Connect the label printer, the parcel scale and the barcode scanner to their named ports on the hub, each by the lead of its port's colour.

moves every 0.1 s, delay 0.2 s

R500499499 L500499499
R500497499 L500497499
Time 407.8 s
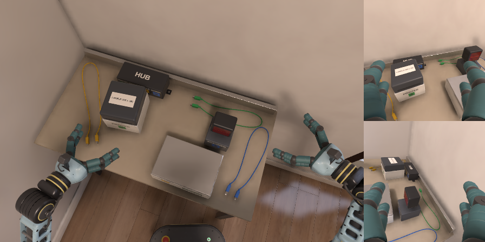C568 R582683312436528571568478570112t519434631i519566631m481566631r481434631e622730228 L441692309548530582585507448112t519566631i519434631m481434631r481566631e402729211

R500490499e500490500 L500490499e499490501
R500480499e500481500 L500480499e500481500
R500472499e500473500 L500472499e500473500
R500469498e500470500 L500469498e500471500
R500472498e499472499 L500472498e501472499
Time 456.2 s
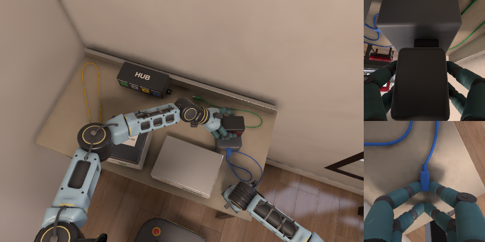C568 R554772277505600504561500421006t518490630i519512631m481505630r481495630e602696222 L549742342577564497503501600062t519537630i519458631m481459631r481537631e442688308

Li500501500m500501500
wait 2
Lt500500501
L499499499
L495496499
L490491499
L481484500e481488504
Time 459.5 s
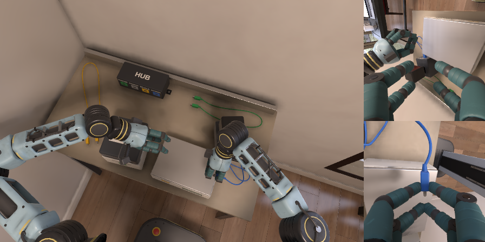C568 R528734298478591466474461412005t518490630i519512631m481505630r481495630e579689251 L485705311570571491431571513030t519523631i519477631m481478631r481522631e379669280

R471481524485535504500
R471481524485535504500
R471480523485535504500
R471480523485534505500
R470480523485534505500
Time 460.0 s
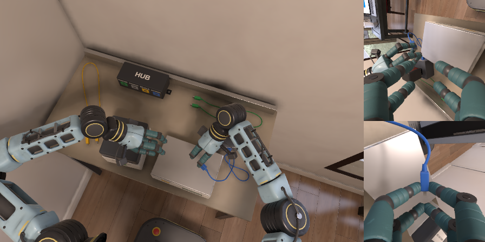C568 R515726308456581462440442445005t518490630i519511631m481505630r481495630e568686258 L485705310570571490430571510030t519523631i519477631m481478631r481522631e378668280

R470481523485534505500
R470481523485535504500
R471480523485535504500
R476484519487529503500 L500499498
R485489511492518503500
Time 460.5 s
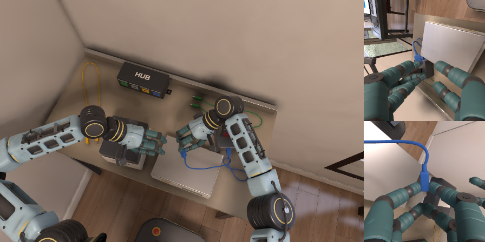C568 R500717320433570474428430498005t518490630i519511631m481505630r481495630e560685260 L485705310570571490430571511030t519523631i519477631m481478631r481522631e378668280

hold
hold
hold
hold
hold
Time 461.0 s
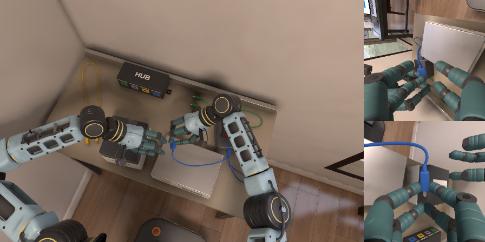C568 R498715322429567478430429510005t518490630i519511631m481505630r481495630e559685261 L485705310570571490430571511030t519523631i519477631m481478631r481522631e378668280

hold
R502500497 L501499498
L502499498
hold
hold
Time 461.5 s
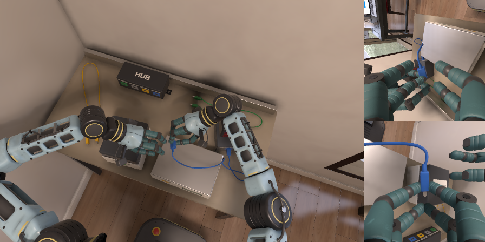C568 R498715322429567478430429510005t518490630i519511631m481505630r481495630e559685260 L485705310570571490430571511030t519523631i519477631m481478631r481522631e378668280

hold
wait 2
B502500495
B506501482
B513503464
B518504448
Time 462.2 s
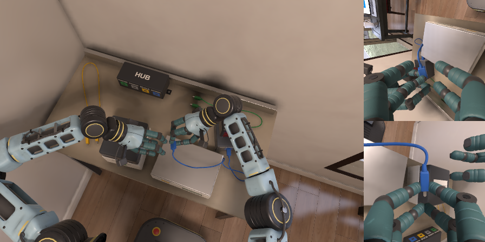C568 R499715322429567479430429510005t518490630i519511631m481505630r481495630e561685260 L486705310570570489430571511030t519523631i519477631m481478631r481522631e380668283

B522504438
B523504436
B521504441
B516504453
L498498496500500500500 B510502471
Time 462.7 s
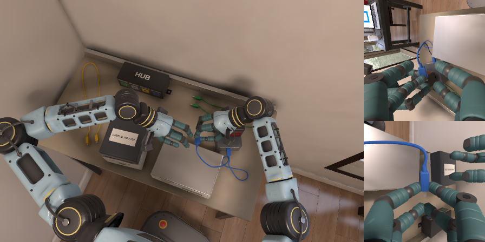C568 R525715327426567493433429524005t518490630i519511631m481505630r481495630e574685253 L510705318566571476434571524030t519523631i519477631m481478631r481522631e402668313

hold
L498499498
hold
hold
hold
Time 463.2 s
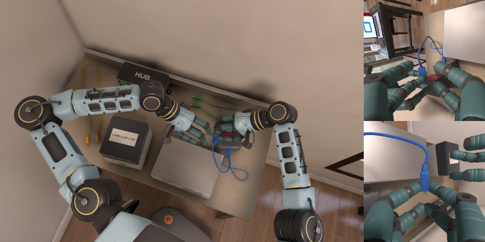C568 R534715326426567499435429528005t518490630i519511631m481505630r481495630e577685251 L518705319565571471436571529030t519523631i519477631m481478631r481522631e408668319

L508505496497494500500
L513509492494487500500
L516512489491482499500
L517513489491481499500
Ri500464475 L517512489493486499500
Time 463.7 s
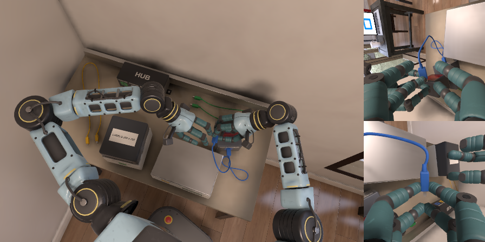C568 R534715327426567499435429528005t518490630i519511631m481505630r481495630e577685251 L521707318567570473434572521030t519523631i519477631m481478631r481522631e409669320

L515512491496491499500
L514511492
L512510493
L508507494
L504504496500500500500
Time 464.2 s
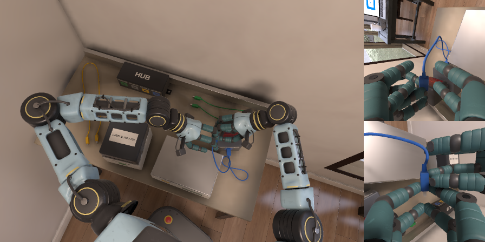C568 R534715327426567499435429528005t518490630i519511631m481505630r481495630e577685251 L528712315571567479432574504030t519523631i519477631m481478631r481523631e413669323

hold
Lt500495500i500505500m500505500r500494500
hold
Lt500495500m500506500
Lt500495500i500505500m500506500r500494500
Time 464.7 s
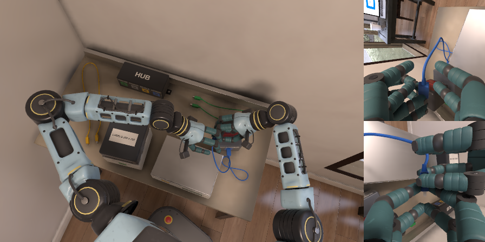C568 R534715327426567499435429528005t518490630i519511631m481505630r481495630e577685251 L529713314572567479433574504024t519520631i519480631m481480631r481519631e414669324

Lt500495500i500505500m500505500r500494500
Lt500495500i500505500m500506500r500494500
Lt500495500i500505500m500500499r500499500
Lt500495500i500505500m500500499r500500499
Lt500495500i500505500
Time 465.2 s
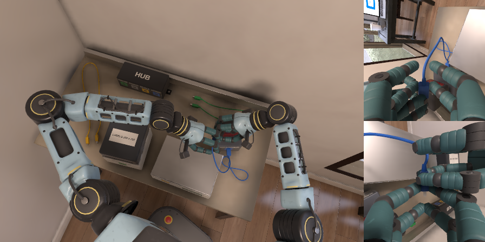C568 R534715327426567499435429528005t518490630i519511631m481505630r481495630e577685251 L529713314572567479433574504010t519512631i519486631m481484632r481515632e414669324

Lt500495500i500505500
Lt500495500i500505500
Lt500494500i500505500
Lt500493500i500506500
Lt500493499i500505499
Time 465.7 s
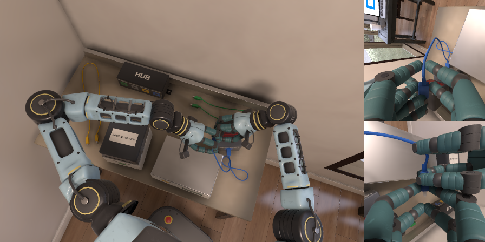C568 R534715327426567499435429528005t518490630i519511631m481505630r481495630e577685251 L529713314572567479433574504001t519508632i519491632m481484631r481515631e414669324

Lt500483490i500524487m500523490r500477490
Lt500470478i500542467m500541473r500459473
Lt500463468i500550449m500549457r500451456
Li500549450
Lt501465471i500548451
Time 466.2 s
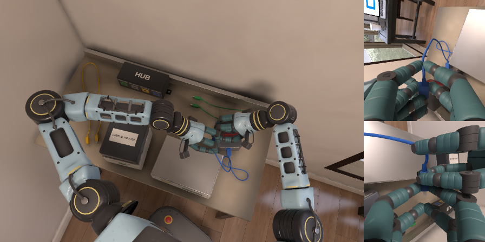C568 R534715327426567499435429528005t518490630i519511631m481505630r481495630e577685251 L529713314572567479433574504000t518504631i519492632m481486631r481513631e414669324

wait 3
Rt500511496i500480490m500484491r500516491
Rt500499500i500499500m500501500r500501500
Rt500498500i500502500m500502500r500498500
Rt500496500i500504500m500504500r500496500
Rt500490500i500510499m500512500r500487500
Rt500489500i500511499m500513500r500487500
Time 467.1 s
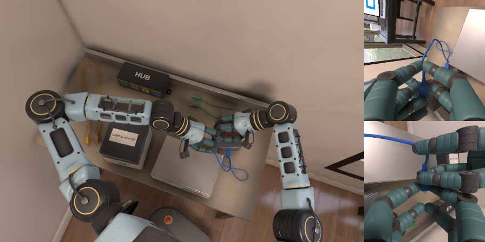C568 R534715327426567499435429528011t518487631i519514631m481508630r481492630e577685251 L529713314572567479433574504000t518503631i519493632m481487631r481512631e414669324

Rt500493500i500506500m500511501r500489501
Rt500498500r500494501
Rm500503500
Rm500502500r500498500
hold
hold
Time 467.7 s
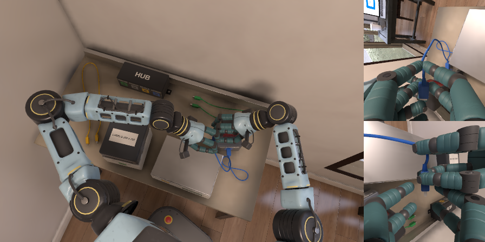C568 R534715327426567499435429528028t518478631i519522631m481521631r481478631e577685251 L529713314572567479433574504000t518503631i519493632m481487631r481512631e414669324

R503497499
R509493502
R516487505 L492497504502499502500
R522483506 L478494513505498504500
R525479506 L467497523509497508500
R528476504 L462507531513496511500
R524477501e462459518 L466515531514496512500
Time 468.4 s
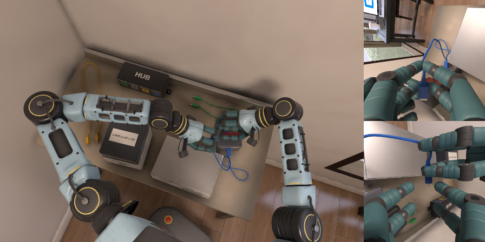C568 R540711329426567498435429528028t518478631i519522631m481522631r481478631e573679254 L526713317570569482431572505000t518503631i519493632m481487631r481512631e409669320

R516485498e467469513 L478513522510497509500
hold
L497502502502499502500
L500500499
hold
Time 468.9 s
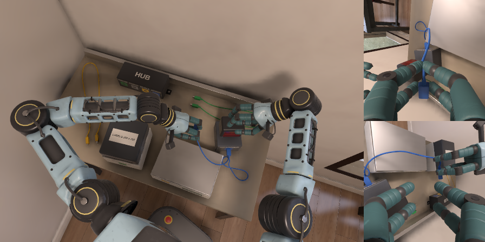C568 R547705330426567499436429528028t518478631i519522631m481522631r481478631e563668258 L515717327562578495422562511000t518503631i519493632m481487631r481512631e405670317

hold
hold
hold
hold
R499498494e526516489 L496504505503499502500
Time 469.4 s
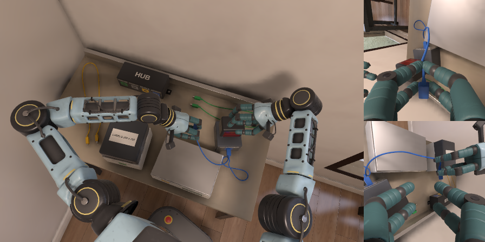C568 R547705330426567499435429528028t518478631i519522631m481522631r481478631e564668258 L515717327562579495422562511000t518503631i519493632m481487631r481512631e405671317

R496497488e545528479 L492509512506499504500
R495497482 L488513518508498506500
R494497478 L488514519508498507500
R496498482501504499500t500499500i500501500m500501500r500499500 L484517523509497509500
R501500489503511496500 L478523532513497511500
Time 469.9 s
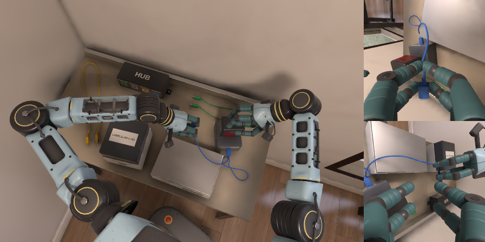C568 R546704328426568499435430528028t518478631i519522631m481522631r481478631e578677251 L512720331558581501419558514000t518503631i519493632m481487631r481512631e405671316

R506503495505518494500 L472529540515498513500
R510505498506522493500 L469533544515499515500
R511505499506524492500 L466534544513501517500t500467472
R511506499506524492500 L463534543510502518500
R511506500506524492500 L460534541506504519500
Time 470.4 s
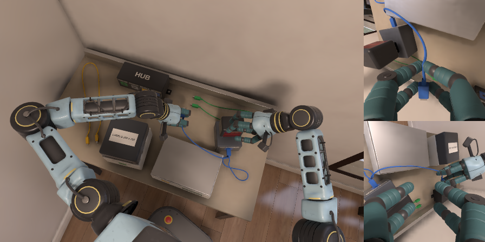C568 R548705325433572517437433538030t518477631i519523631m481522631r481477631e591684240 L502731346544588517411541520000t519502630i519493631m481486631r481512631e405672316

R511506500507524492500 L458534540502505520500
R509504500506521493500 L457535539497506520500e515499513
L457534539493506521500e521497518
L461534536491506519500e526497521
L468535529492505516500
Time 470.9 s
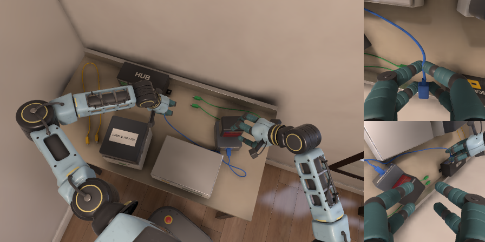C568 R553708326452577543444436552030t518477631i519523631m481522631r481477631e598686231 L484746363520596518405515528000t518502630i519493631m481486631r481512631e409672320

L478535520494503512500t500467473
L488536510
L495530503
L499519499
hold
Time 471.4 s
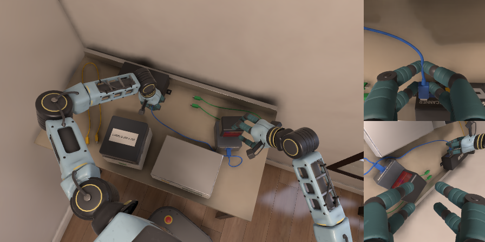C568 R553708327454577545445436553030t518477631i519523631m481522631r481477631e599686231 L473761373503600507405500532000t518502630i519493631m481486631r481512631e418673326

hold
hold
L496502502501500499500
L492504505502500499500
L493504506
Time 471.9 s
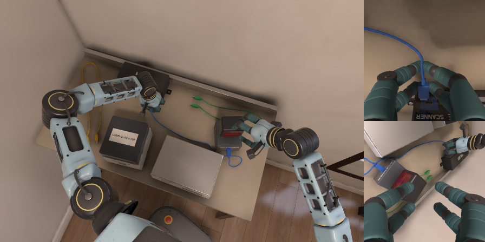C568 R553708326453577544445436553030t518477631i519523631m481522631r481477631e598686231 L473765374503600508405500532000t518502630i519493631m481486631r481512631e418674326

L496502505
L500499504
L502499504
L502498504
L502499504
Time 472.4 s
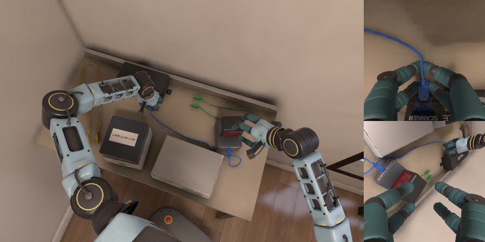C568 R553708326453577544445436553030t518477631i519523631m481522631r481477631e598686231 L471766376503600509405500532000t518502630i519493631m481486631r481512631e419675326

L502499504
L502499504
L503499505
L503499506
L503499507
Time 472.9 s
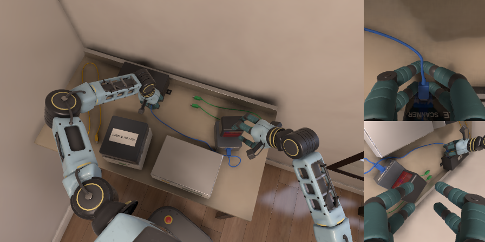C568 R553708326453576545445436553030t518477631i519523631m481522631r481477631e598686231 L472766378503600509405500532000t518502630i519493631m481486631r481512631e420675327

L503499508
L504498509
L504499510
hold
hold
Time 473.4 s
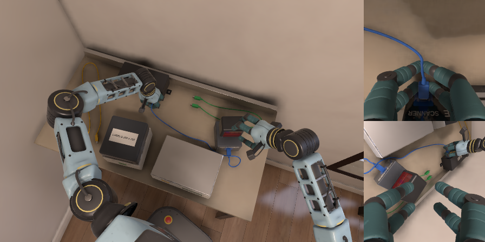C568 R553707326453576545445436553030t518477631i519523631m481522631r481477631e598686231 L472766379503600508405500532000t518502630i519493631m481486631r481512631e422675328

hold
hold
hold
L502499502
L501499500
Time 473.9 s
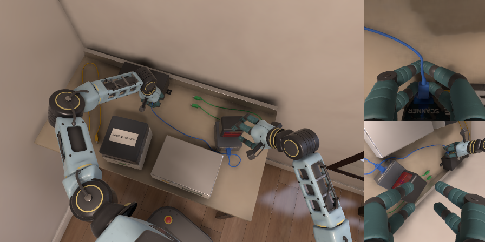C568 R553707326453576545445436553030t518477631i519523631m481522631r481477631e598686231 L472766380503600508405500532000t518502630i519493631m481487631r481512631e423675328

L500499498
L499499496
hold
hold
hold
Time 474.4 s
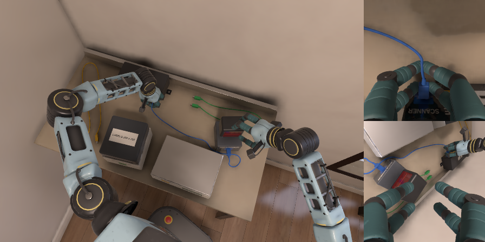C568 R553708327453577544445436553030t518477631i519523631m481522631r481477631e598686231 L472766379503600509405500532000t518502630i519493631m481487631r481512631e421675328

R513502496501490493500 Lt500468473i500547452m500547458r500453457
R526504495501479486500 Lt500478483i500538468m500539472r500462472
R536506494501470480500 L500494497t500500496i500512491m500515492r500486492
R538506493501467479500 L500487497t500518501i500489499m500495500r500506500
R538506492501466478500 L499475497t500519501i500484500m500492500r500509500
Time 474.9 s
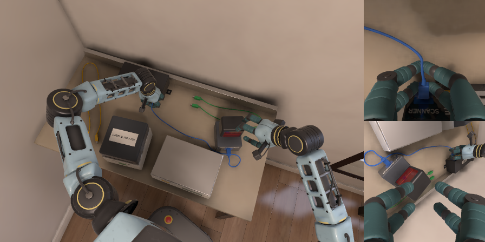C568 R560709326456582537429443541030t518477631i519523631m481522631r481477631e598684232 L472766379503600509405500532000t518504629i519494631m481486631r481513631e421675328

R538506492502466478500 L502464496500501499500t500511503i500485502m500496501r500505501
R538506492502467478500 L514459489497503497500t500508501i500487501m500493500r500508500
R539507493501467478500 L529459481494507494500i500494500m500496500r500504500
R539507494501467478500e493490509 L541463475491510491500i500497500e507490504
R539507494501466478500e495484507 L547466472490511490500
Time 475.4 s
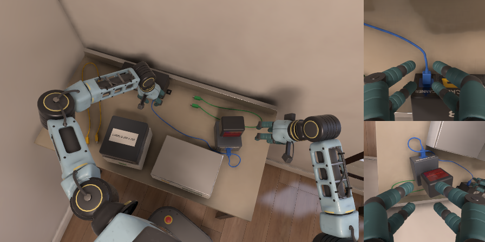C568 R576712323469593521405468498030t518477631i519523631m481523631r481477631e596678237 L476753376506600507406504535029t518522631i519477631m481478631r481522631e417672326

R539507493502466477500 L549469470489512489500
R538506492502466477500 L550469468489512489500i500501500
R538507492502467478500 L550470467489512488500
R538507492501467478500 L551470467489512488500
R538508492501467478500 L551470468488512488500
